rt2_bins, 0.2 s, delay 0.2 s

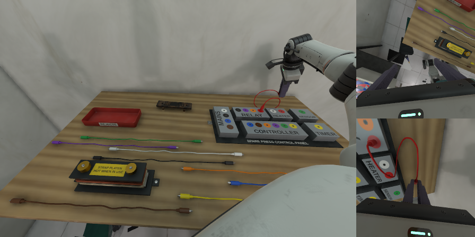R 399 -812 91, -3 -39 -92, 68 -68 26, 12. L 411 326 286, 0 0 -100, 0 -100 0, 128. Base. Head -29 42. Camera 144 -40 438, 66 -36 -66, -48 -88 0

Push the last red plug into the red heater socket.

0 122 133 132 143 109 112 255 128 128 128 128 128 128 0 128 128 128 128 128
